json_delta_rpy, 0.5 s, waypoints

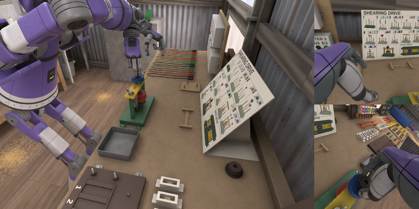R 474 3 199, 0 1 -100, 30 -95 -1, 27, tips 13 25 124, 24 68 125, 6 67 125, -10 41 58. L 511 207 211, 10 -56 -82, -98 -18 0, 41, tips 15 -8 124, 15 -85 125, 7 -44 74, -10 -40 66. Base. Camera 694 -680 529, -16 80 -58, 98 19 0

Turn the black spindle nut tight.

{"right": {"position": {"x": 0.3, "y": -1.3, "z": -0.5}, "rotation": {"roll": -0.2, "pitch": 0.1, "yaw": 55.2}, "grip": 0.34, "thumb": {"thumb_x": 1.2, "thumb_y": -2.6, "thumb_z": 0.0}, "index": {"index_x": 0.0, "index_y": 2.5, "index_z": 0.0}, "middle": {"middle_x": 0.0, "middle_y": 3.5, "middle_z": 0.0}, "ring": {"ring_x": 0.0, "ring_y": -0.4, "ring_z": 1.5}}, "left": {"position": {"x": 0.0, "y": -0.4, "z": 0.1}, "thumb": {"thumb_x": 0.0, "thumb_y": -0.1, "thumb_z": 0.0}, "index": {"index_x": 0.1, "index_y": -0.6, "index_z": 0.0}, "middle": {"middle_x": 0.0, "middle_y": -0.1, "middle_z": -0.6}, "ring": {"ring_x": 0.0, "ring_y": 0.0, "ring_z": 0.1}}, "base": {"forward": 0.0, "left": 0.1, "turn_left": 0.0}}
